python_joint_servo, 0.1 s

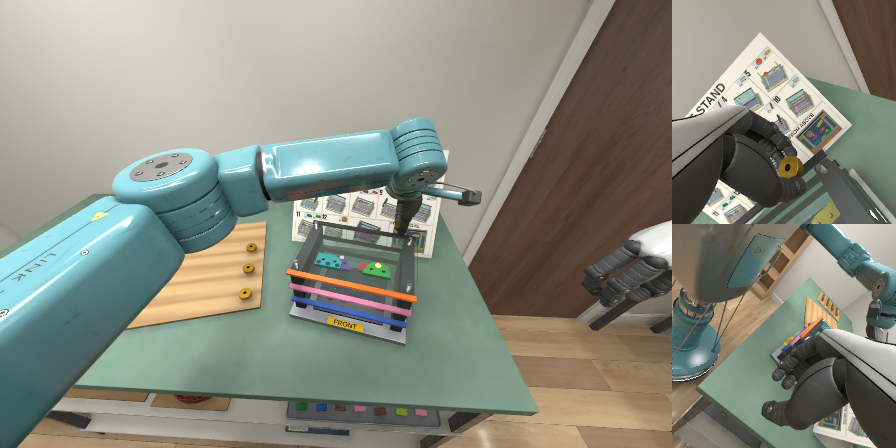R joints 89 83 -62 103 128 -94 -65, 383 -369 232, 0 0 -100, -3 100 0, 26, tips 16 26 125, 24 67 126, 6 68 126. L joints 103 -4 -86 74 58 -80 69, 564 -107 190, 0 0 -100, -98 18 0, 22, tips 15 -26 124, 24 -63 125, 6 -64 125. Torso joints 261. Base. Head 4 39. Camera 172 6 506, 77 6 -63, 7 -100 0
right.servo_j([1.561, 1.446, -1.087, 1.795, 2.229, -1.634, -1.134])
right.gripper.move(0.026)
right.move_thumb(0.016, 0.026, 0.125)
right.move_index(0.024, 0.067, 0.126)
right.move_middle(0.006, 0.068, 0.126)
left.servo_j([1.804, -0.067, -1.500, 1.286, 1.020, -1.404, 1.199])
left.gripper.move(0.022)
left.move_thumb(0.015, -0.026, 0.124)
left.move_index(0.024, -0.063, 0.125)
left.move_middle(0.006, -0.064, 0.125)
torso.move(0.261)
base.move(0.000, 0.000, 0.000)
head.move(0.072, 0.688)

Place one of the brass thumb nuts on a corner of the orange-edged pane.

right.servo_j([1.561, 1.446, -1.087, 1.795, 2.229, -1.633, -1.133])
left.servo_j([1.802, -0.131, -1.496, 1.242, 1.012, -1.412, 1.207])
left.gripper.move(0.007)
left.move_thumb(0.017, -0.039, 0.121)
left.move_index(0.023, -0.058, 0.123)
left.move_middle(0.006, -0.058, 0.123)
head.move(0.073, 0.688)
